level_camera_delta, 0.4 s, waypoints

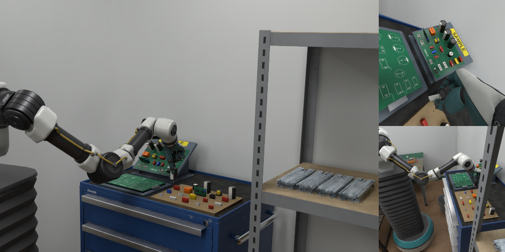R -52 522 1890, 18 98 3, 9 -4 100, 14, tips 15 26 124, 15 66 125, 6 44 68, -10 40 60, -21 39 54. Base. Camera 590, 0 18 98, 100 -3 0

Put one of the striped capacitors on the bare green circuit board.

R410496548500500500486t501506498i501494498m500500496r500501498l500500499 B500500500
